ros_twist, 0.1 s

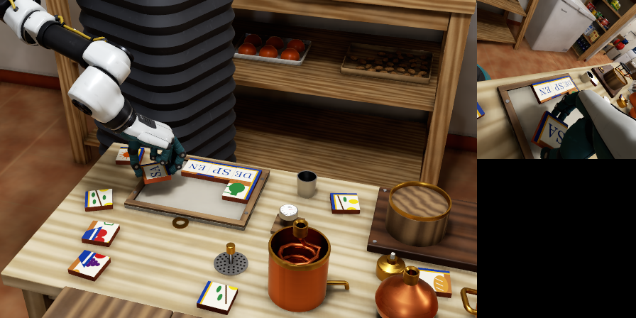R 335 -392 823, 0 -1 -100, 58 82 0, 50, tips 15 12 125, 23 77 125, 6 78 125, -10 43 56, -22 42 50. Base. Camera 1154 -1146 1579, -52 65 -56, 78 62 0

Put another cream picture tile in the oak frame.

twist: {linear: {x: -0.029, y: 0.084, z: -0.009}, angular: {x: -0.04, y: 0.02, z: 1.27}}
gripper: {position: 0.036}
thumb: {thumb_x: 0.000, thumb_y: 0.000, thumb_z: 0.000}
index: {index_x: 0.000, index_y: 0.000, index_z: 0.000}
middle: {middle_x: 0.000, middle_y: 0.000, middle_z: 0.000}
ring: {ring_x: 0.000, ring_y: 0.000, ring_z: 0.000}
little: {little_x: 0.000, little_y: 0.000, little_z: 0.000}
cmd_vel: {linear: {x: 0.000, y: 0.000}, angular: {z: 0.00}}
